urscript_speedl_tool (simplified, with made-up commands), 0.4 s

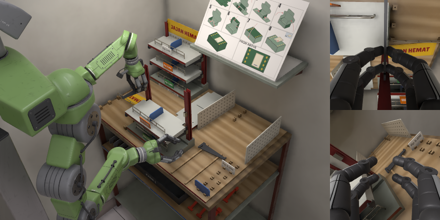R -19 1063 1032, 87 24 44, 21 62 -75, 26, tips 18 -20 146, 18 21 146, -18 21 146, -18 -20 147. L -184 979 1337, 7 100 6, -66 0 75, 0, tips 19 7 146, 18 -8 147, -18 -7 146, -18 7 146. Base. Camera 2062, -4 64 77, 100 6 0

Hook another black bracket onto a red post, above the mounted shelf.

right: speedl(in_tool([0.011, -0.228, 0.051, -0.06, -0.18, -0.39]), a=5)
right: rq_move(230)
right: set_thumb([0.000, 0.017, -0.005])
right: set_index([0.000, -0.026, -0.009])
right: set_middle([0.000, -0.026, -0.009])
right: set_ring([0.000, 0.027, -0.010])
left: speedl(in_tool([-0.001, 0.000, -0.001, 0.00, 0.00, 0.00]), a=5)
left: rq_move(243)
left: set_thumb([0.000, 0.023, 0.005])
left: set_index([0.000, -0.026, 0.007])
left: set_middle([0.000, -0.026, 0.006])
left: set_ring([0.000, 0.025, 0.006])
set_base([0.000, 0.000, 0.000])
